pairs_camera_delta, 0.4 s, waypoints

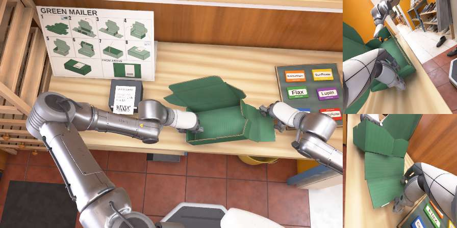R 369 25 1251, -10 26 96, -67 -73 13, 29, tips 14 17 123, 17 78 122, 7 47 78, -11 44 69. L 78 67 1265, 22 32 92, -98 7 21, 0, tips 17 -37 123, 21 -58 119, 7 -49 68, -11 -47 60. Base. Camera 1246, -1 -33 -94

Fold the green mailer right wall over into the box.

R: position x=+10 y=+3 z=+8 rotation rx=-0.3 ry=+0.2 rz=+0.2 grip=-1 thumb thumb_x=+0 thumb_y=+3 thumb_z=-1 index index_x=-1 index_y=+3 index_z=+2 middle middle_x=+0 middle_y=+0 middle_z=+1 ring ring_x=+0 ring_y=+0 ring_z=+1 | L: position x=+2 y=+1 z=+0 rotation rx=-0.2 ry=-0.3 rz=+0.2 grip=-1 thumb thumb_x=+2 thumb_y=-17 thumb_z=-6 index index_x=-1 index_y=+4 index_z=+0 middle middle_x=+0 middle_y=+0 middle_z=+0 ring ring_x=+0 ring_y=+0 ring_z=+0 | base forward=+0 left=+0 turn_left=+0.0
